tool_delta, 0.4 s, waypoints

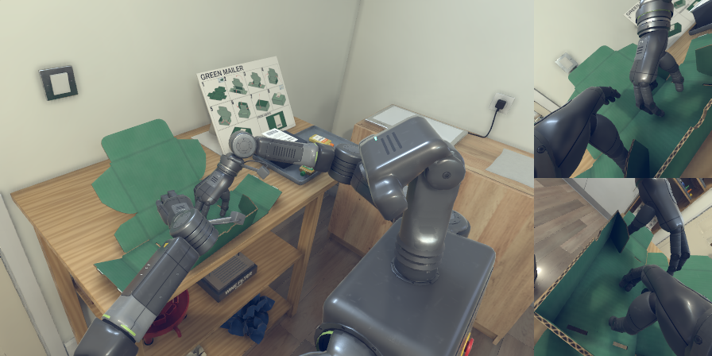R -90 653 740, -4 100 2, -68 -1 -73, 58, tips 15 10 124, 24 83 125, 6 83 125, -10 40 66, -21 39 60. L -156 611 661, -18 91 37, 40 41 -82, 96, tips 14 21 118, 21 -115 119, 4 -115 120, -12 -116 117, -28 -110 98. Base. Camera 1531, 5 56 82, 100 -9 0

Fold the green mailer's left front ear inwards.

R501499510499501500498t501502501i500500500m500500500r500500500l500500501 L500480475496503508500t503499500i500500500m500500499r500501500l499498498
